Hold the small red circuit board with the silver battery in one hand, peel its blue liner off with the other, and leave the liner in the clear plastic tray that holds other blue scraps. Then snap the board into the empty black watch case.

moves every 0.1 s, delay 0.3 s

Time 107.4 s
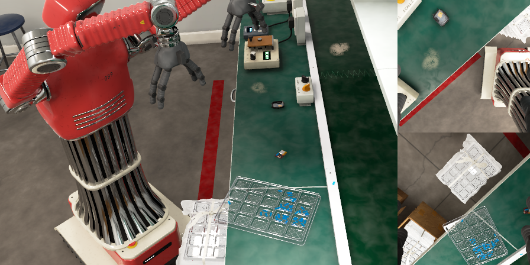C537 R465684542500600500578500563126t518426647i518574647m482574647r482426647e385641538 L517690621500600500422500437126t518574647i518426647m482426647r482574647e503668692

R499498501 L499499501
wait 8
R500500501 L500499500
R503505503501496498500t500504500i500496500m500496500r500504500 L502502495500502500500t500496500i500504500m500504500r500496500
R507510505503491495500t500507500i500493500m500493500r500507500 L503506489500505500500t500493500i500508500m500508500r500492500
R510516507504485491500t500510500i500491500m500491500r500509500 L505512483500508500500t500490500i500510500m500510500r500490500
R513521509505481487500t500510500i500490500m500490500r500510500 L506515479500511500500t500490500i500510500m500510500r500490500
R514523511504476483500t500508500i500490500m500490500r500510500e485513473 L507518476500514500500t500492500i500510500m500510500r500490500
R514524510503472480500t500506500i500490500m500490500r500510500e482517470 L508518474499516500500t500494500i500510500m500510500r500490500
R513523510500471477500t500505500i500489500m500489500r500511500e480519469 L508519475499518499500t500495500i500511500m500511500r500490500
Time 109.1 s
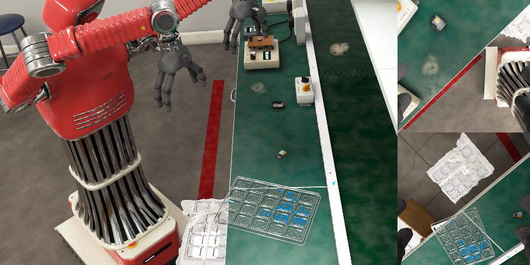C537 R468689543506600504569493572116t518434647i518566647m482566647r482434647e384643534 L519693616500600500419500442116t518566647i518434647m482434647r482566647e504668689

R512522510497472476500t500506500i500489500m500489500r500511500e479521470 L508519475499520499500t500494500i500511500m500511500r500489500
R511520510493474475500t500507500i500489500m500489500r500511500e481520474 L507519475500521500500t500493500i500511497m500511497r500489497
R511520510490475474500t500508500i500489500m500489500r500511500e483522476 L508519474500521500500t500492500i500511493m500511493r500489493
R511520509486476473500t500508500i500489500m500489500r500511500e484519480 L508519474499522500500t500492500i500511489m500511489r500489489
R511519509484478474500t500508500i500489500m500489500r500511500e487515485 L508518475499522500500t500492496i500510487m500510487r500490487
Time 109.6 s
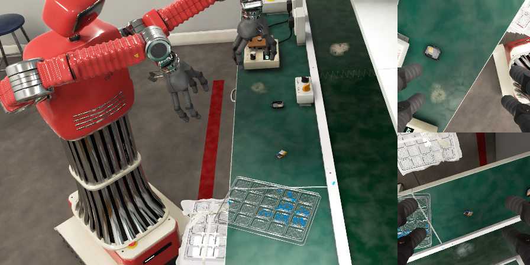C537 R477702549536592518521474594088t518445647i518550647m482550647r482450647e376652519 L524704603500600500405500469088t518555647i518451647m482451647r482550647e506667680

R509518509482481476500t500508500i500489500m500489500r500511500e491509491 L507517478499521500500t500491493i500509491m500509491r500490491
R509516508482485478500t500508500i500489500m500489500r500511500e495497499 L506516479499519499500t500491489i500509495m500509495r500491495
R507514507482487480500t500509500i500488500m500488500r500512500e499494503 L505514481499517499500t500491487i500510498m500510498r500490498
R506511508483490483500t500510500i500488500m500488500r500512500e503501501 L505511484499514500500t500491491i500506499m500506499r500494499
R505512507484492486500t500511499i500494499m500494499r500506499e505524491 L504511487500512500500t500492496i500505500m500505500r500495500
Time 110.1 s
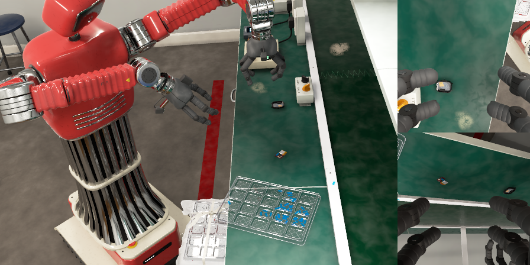C537 R483712554567572520473499596059t518458647i518533647m482533647r482467647e369660510 L529714590499600501400499508056t518541643i518469632m482469632r482531632e509667668

R507511506484493486500t500511499i500495499m500495499r500505499e505542484 L504510486500512500500t500493499
R507513505481493485500t500511500e506561481 L504512485500513499500t500494500e500503491
R509514507476493483500t500503499i500494498m500494498r500506498e509573485 L505514483499514500500t500495500
R511515508473495481500t500499500i500499500m500499500r500501500e511579492 L506515481499515500500t500496499i500502499m500502499r500498499
R512520510468496479500t500502500e511589500 L507520479500516500500t500499500i500499500m500499500r500501500
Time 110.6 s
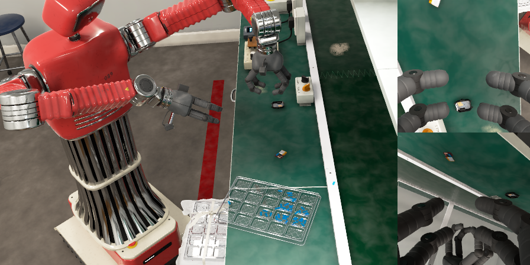C537 R487719558583554515461536585029t518474646i518520646m482520646r482480646e370667508 L532721581499600500406499533032t518527631i518479631m482479631r482522631e510669660

R514522510464497479500t500504499i500496499m500496499r500504499e512588510 L507520477500516499500t500499500i500499500m500499500r500501500
R515525512461500480500t500513496i500482493m500482493r500518493e516573519 L507522478500515499500
R516525512463503482500t500501501i500501501m500501501r500499501 L507523479499513500500
R515523513468504486500t500500501i500501501m500501501r500499501 L506526480499509500500
R512519511475504490500t500496502i500510503m500510503r500490503 L505527482
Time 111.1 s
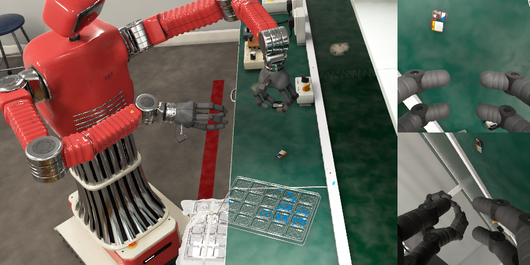C537 R494728561596527503475583550020t518480646i518516646m482516646r482484646e376707505 L536731571500600500419499558027t518522631i518479630m482479630r482521630e511673649

R509513508483503493500i500506502 L504529484500502499500
R505508504491502496500 L504529488
R502503502m500502501r500498501 L502526491e498511487
L502520494e498507491
L501514496
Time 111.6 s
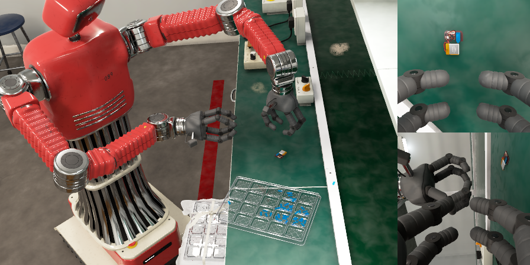C537 R501739567600502491499600503016t518483646i518515646m482516646r482484646e384725516 L540746560500600500427500569026t518521631i518479630m482479630r482521630e510680637

L500509498
L500503499
L500499500
hold
hold
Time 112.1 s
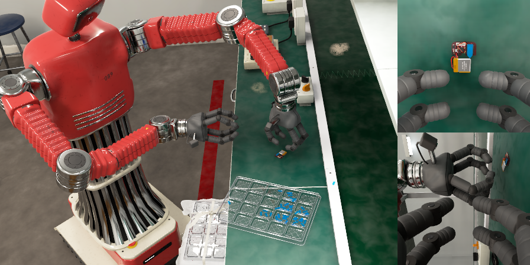C537 R501740567600500490500600501019t518483646i518517647m482518647r482482647e384726517 L541757557500600500428500569026t518521631i518479630m482479630r482521630e510684632

hold
R499498501499500500500
R499497501 L499497501
R499497501
L499497501
hold
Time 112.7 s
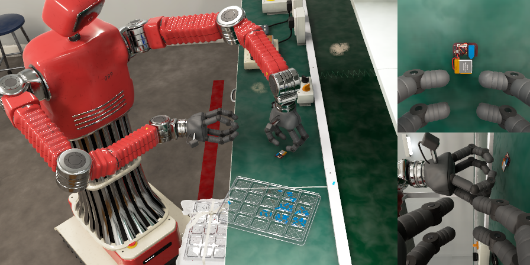C537 R501740567600500490500600500019t518483646i518517647m482518647r482482647e384726517 L541757557500600500428500569026t518521631i518479630m482479630r482521630e510684632

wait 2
L500502500500499500500
L500506501
L500510501
L500511501500499500500
L500508501
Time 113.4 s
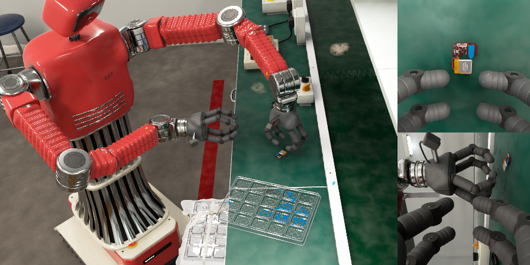C537 R501739567600500490500600500019t518483646i518517647m482518647r482482647e384725517 L541757557500600500427500568026t518521631i518479630m482479630r482521630e510684632

L500504500
hold
hold
hold
Lt500497500i500503500m500503500r500497500
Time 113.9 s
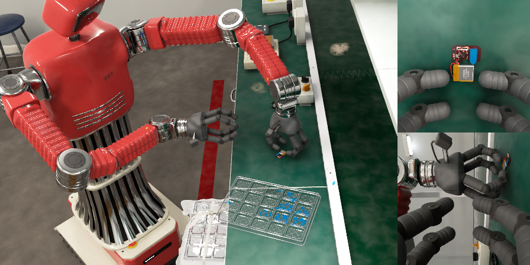C537 R501739567600500490500600500019t518483646i518517647m482518647r482482647e384725517 L541762557500600500426500568026t518521631i518479630m482479630r482521630e510687632

L500499501t500495500i500507500m500507500r500493500
Li500505500m500505500r500495500
Lt500497500i500505500m500505500r500495500
Lt500498500i500505500m500505500r500495500
Lt500497500i500501500
Lt500500499i500502499m500501499r500499499
Lt500499498i500505497m500503498r500497498
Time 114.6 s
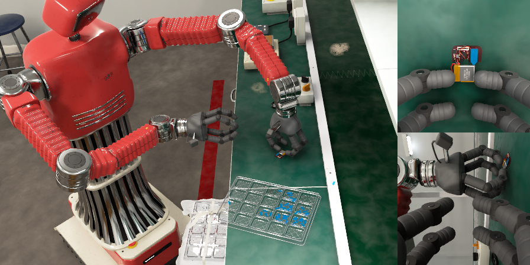C537 R501739567600500490500600500019t518483646i518517647m482518647r482482647e384725517 L541762557500600500426500568016t518516631i518484630m482484630r482516630e510687631

Lm500502498r500498498
Lt500496499i500507498m500504499r500496499
Li500506498m500503499r500497499
hold
hold
Li500507497
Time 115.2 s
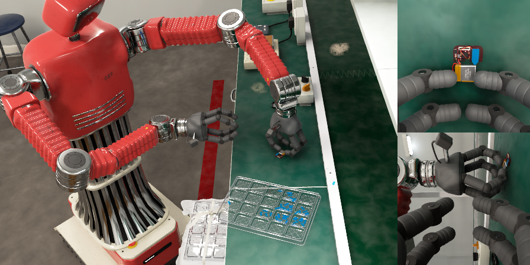C537 R501739567600500490500600500019t518483646i518517647m482518647r482482647e384725517 L541762557500600500426500568014t518516630i518486631m482491628r482509628e510687631

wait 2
L500498501
L499495501
L499491501500499500500
L499486500500497500500
L499485500500490500500
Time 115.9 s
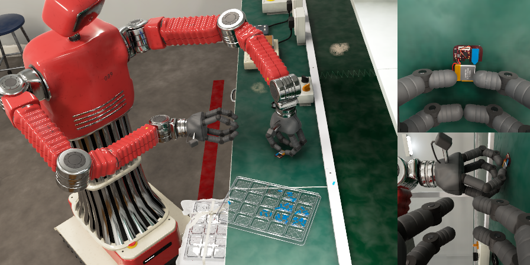C537 R501739567600500490500600500019t518483646i518517647m482518647r482482647e384725517 L541762557500600500426500568014t518516631i518486631m482492628r482508628e510687632

L498487500502482499500
L496489500503473499500
L494488499504465498500
L493488499504459497500
L492488498504455496500e493488490
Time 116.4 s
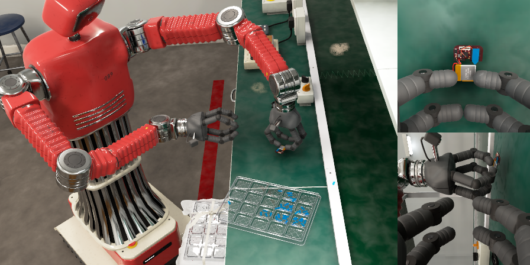C537 R501739567600500490500600500019t518483646i518517647m482518647r482482647e384725517 L541756557500600502415499553014t518516631i518486631m482492628r482508628e509684632

L492490499505452495500
L492490499505452494500
L492492499504452494500
L492491499504452492500
L492491499504453491500e492492487
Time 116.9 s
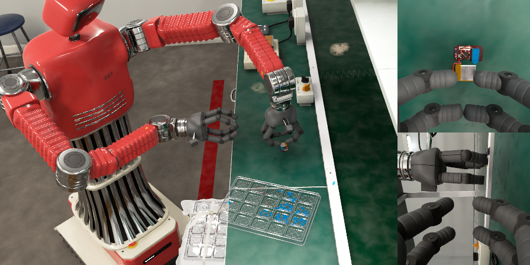C537 R501739567600500490500600500019t518483646i518517647m482518647r482482647e384725517 L537751556502599511403504478014t518516631i518486631m482492628r482508628e507680626

L491491498504452490500e490490485
L492492498504452490500
L492491498503453489500
Re500499500 L492492498503453488500e494501489
L492493499504453487500e494504489
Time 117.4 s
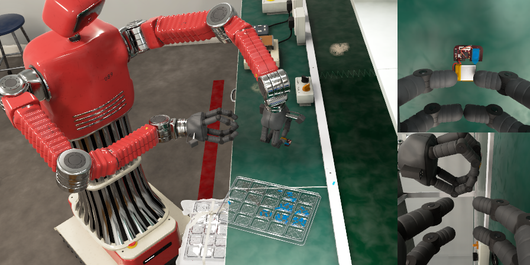C537 R501740567600500490500600500019t518483646i518517647m482518647r482482647e384726516 L533747555503598520455519413014t518516631i518486631m482492628r482508628e503676620

L491494498504453486500e491501485
L491493497503454485500
L491493495503454484500
L491496494503454483500
L490498494503457483500
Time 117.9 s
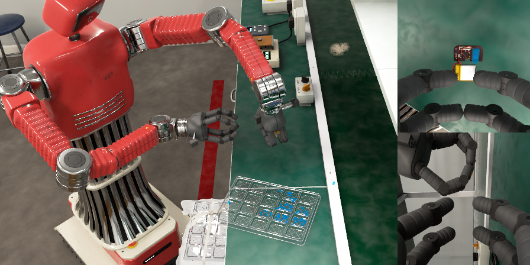C537 R501739567600500490500600500019t518483646i518517647m482518647r482482647e384725517 L529744554503595530540526412014t518516631i518486631m482492628r482508628e499675614

L488498496502462484500
R502498501 L488498498502466486500
R507499499 L489498500501473489500
R512499498 L488499501501483492500e500500501
R515499499 L485498503500491496500
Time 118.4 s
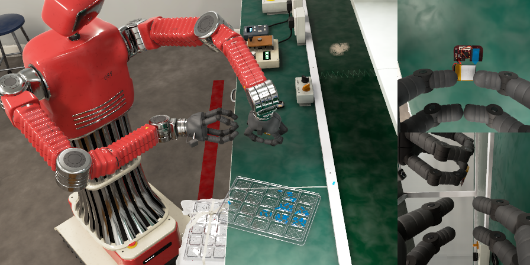C537 R501739567600500490500600500019t518483646i518517647m482518647r482482647e384725517 L524743552505592539594509468014t518516631i518486631m482492628r482508628e493675605

R516499499 L484498503500496499500
R516498498 L487497502
R513498499500501500500 L491499502
R511499499 L496499501
R508499500
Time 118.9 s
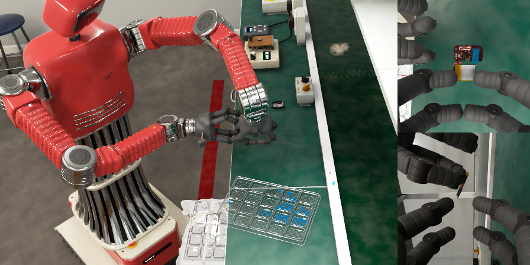C537 R508740566600500490500600500019t518483646i518517647m482518647r482482647e388725519 L517743552504591541600500490014t518516631i518486631m482492628r482508628e493673606

R506498499
R503498500
hold
hold
R500499501t500501500i500498500m500498500r500502500
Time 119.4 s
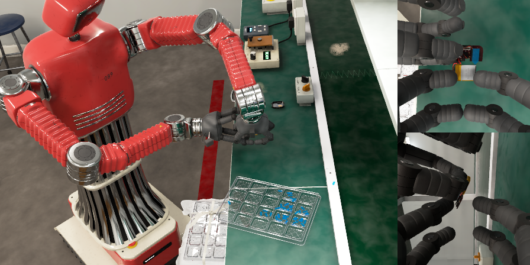C537 R513740566599500489500600500019t518483646i518517647m482518647r482482647e391725522 L516743552504591541600500490014t518516631i518486631m482492628r482508628e493673606

R501500501t500504500i500494500m500495500r500505500
R501499501t500504500m500495500r500505500
Rt500504501i500494500m500495500r500505500
Rt500504501i500494500m500495500r500505500
Rt500505500i500494500m500495500r500505500
Rt500506500i500494500m500494500r500506500
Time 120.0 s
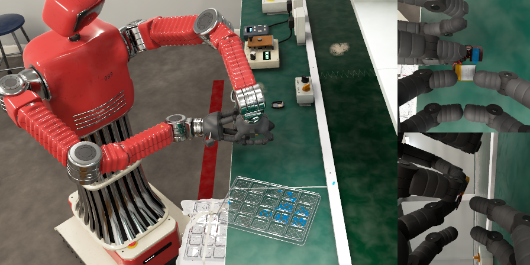C537 R514740566599500489500600500011t518486646i518513647m482514647r482486647e392725523 L516743552504591541600500490014t518516631i518486631m482492628r482508628e493673606

Rt500506500m500494500r500506500
Rt500510495i500486492m500487493r500513493
Rt500518489i500472482m500475484r500525484
Rt500525483i500463472m500466475r500534475
Ri500465475
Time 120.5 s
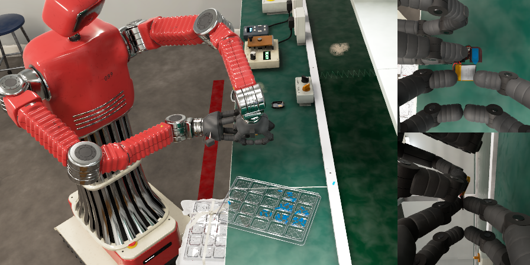C537 R514740566599500489500600500000t518492648i518507648m482507647r482493647e392725523 L516743552504591541600500490014t518516631i518486631m482492628r482508628e493673606

Ri500464475
Rt500524485
Lt500497498i500505498
Lt500499499i500502499
Lt500501500i500499500
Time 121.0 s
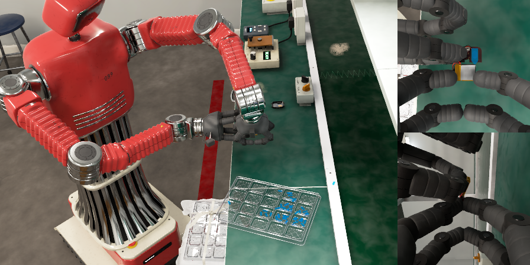C537 R514740566599500489500600500000t518494646i518505646m482505645r482495645e392725523 L516743552504591541600500490014t518516631i518486631m482492628r482508628e493673606

Lm500499500r500501500
Lt500502500i500499500m500498500r500502500
Lt500502500i500498500
Lt500503500i500497500m500496500r500504500
Lt500501500m500494501r500506501
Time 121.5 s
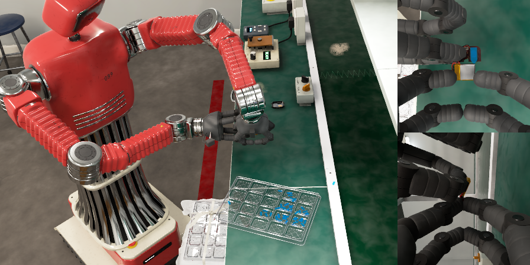C537 R514740566599500489500600500000t518494646i518505646m482505645r482495645e392725523 L516743552504591541600500490015t518516631i518485631m482492628r482508628e493673606

Lm500494502r500506502
Lt500499500i500500499m500495502r500505502
hold
hold
hold
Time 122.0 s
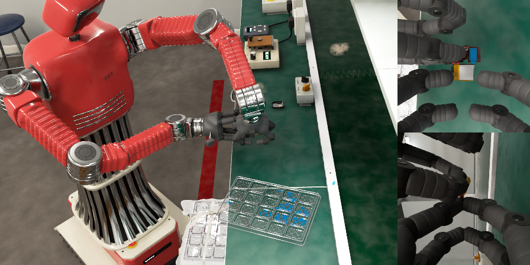C537 R514740566599500489500600500000t518494646i518505646m482505645r482495645e392725523 L516743552504591541600500490021t518519631i518482631m482486629r482514629e493673606

hold
L499497500
L500495499
L501492498
L504489497500501500500
L507488497499503501500
L508490498497509504500
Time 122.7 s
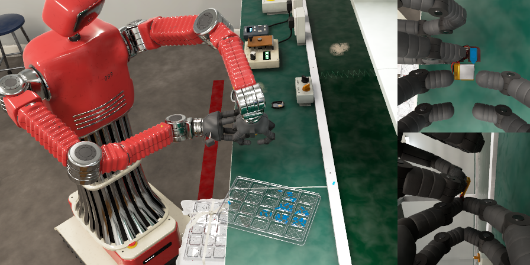C537 R514740566599500489500600500000t518494646i518505646m482505645r482495645e392725523 L516742552504591541600500490019t518518631i518483630m482483630r482517630e493673606

L509493501495516508500
L509495502493525511500
L509495503490532512500
L508495505489535512500
L507496507489537512500
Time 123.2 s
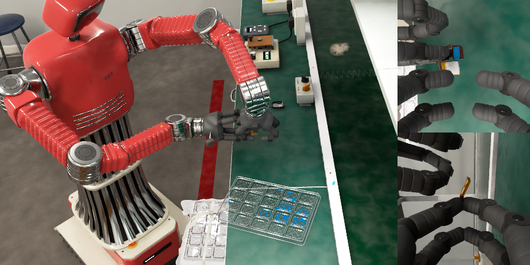C537 R514740566599500489500600500000t518494646i518505646m482505645r482495645e392725523 L520738551503593537597505478019t518518631i518483630m482483630r482517630e494672607

L506497508488538510500
L505497509488538508500
L504497511487539507500e516499536
L503497511488538505500e514502537
L503498512488535503500e514506533
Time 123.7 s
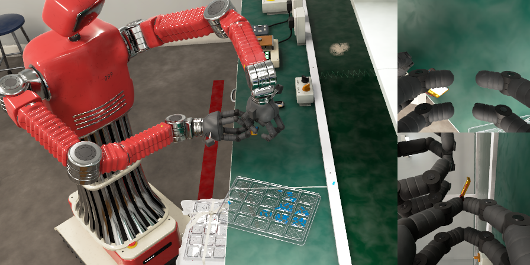C537 R514740566599500489500600500000t518494646i518505646m482505645r482495645e392725523 L524737552501599517563512423019t518518631i518483630m482483630r482517630e502671622

L502499511490529502500
L499500510493520501500
L497501509496513500500
L496502507498506500500
L495502504
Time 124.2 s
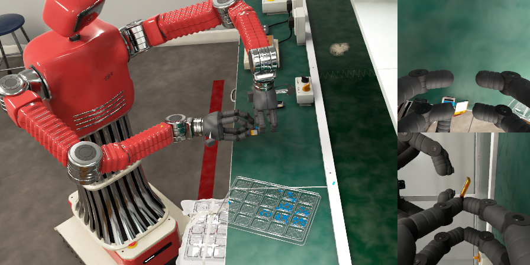C537 R514740566599500489500600500000t518494646i518505646m482505645r482495645e392725523 L525737557498600496504496400019t518518631i518483630m482483630r482517630e509673640

hold
hold
hold
L499500500t500498499i500501500
L498501501t500495498i500504498m500504498r500496498
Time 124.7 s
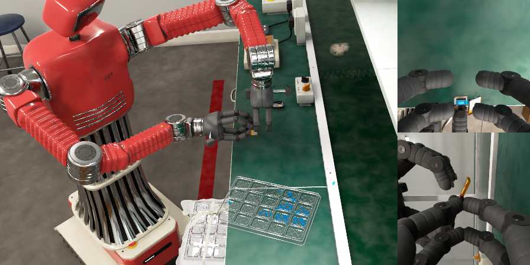C537 R514740566599500489500600500000t518494646i518505646m482505645r482495645e392725523 L523738560497600492492492401019t518518631i518483630m482483630r482517630e511674645

L498502501t500498500i500501500m500501500r500499500
L499502501t500499500i500502500m500501500r500499500
Lt500498499i500504499m500504499r500496499
L500501500t500501500i500501500m500500501r500500501
Lt500501501i500499501
L499500501
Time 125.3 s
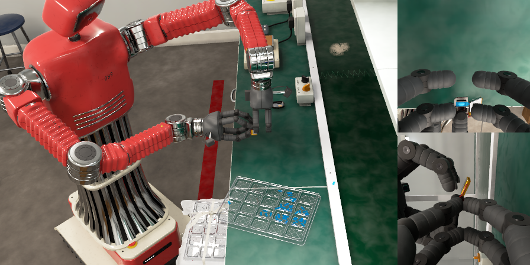C537 R514740566599500489500600500000t518494646i518505646m482505645r482495645e392725523 L523739560497600492492492401014t518515630i518485630m482485630r482515630e511675645

L499499501
Lm500498501
hold
hold
L500498501t500498500i500502500m500501500r500498500
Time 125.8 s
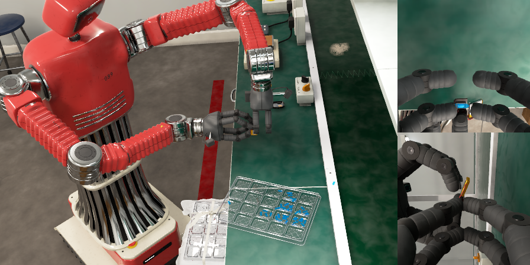C537 R514740566599500489500600500000t518494646i518505646m482505645r482495645e392725523 L523740560497600492492492401014t518515631i518485631m482486630r482515630e511675645

Rt500523486i500463474 Lt500499500i500501500m500501500r500499500
Lt500499499i500502499m500502499r500498499
Lt500499500i500501500m500501500r500499500
Lt500500499
Lt500499500i500501500m500501500r500499500
